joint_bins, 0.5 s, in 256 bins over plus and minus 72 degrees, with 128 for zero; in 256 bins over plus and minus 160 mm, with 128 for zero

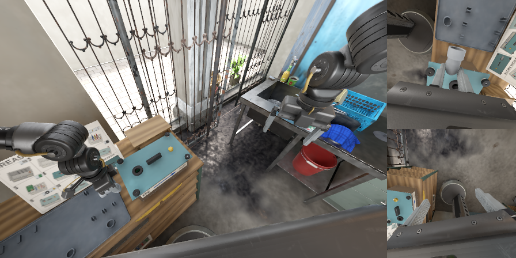R joints 144 54 -125 139 -76 28 -156, 358 -350 431, 0 0 -100, -58 -81 0, 110. L joints 96 44 -117 135 -70 -13 120, 366 282 208, 0 0 -100, 85 52 0, 28. Torso joints 892. Base. Camera 128 -12 767, 66 -10 -74, -15 -99 0

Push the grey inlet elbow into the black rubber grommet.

128 128 128 128 128 127 128 255 128 109 133 100 129 141 121 0 129 128 128 128
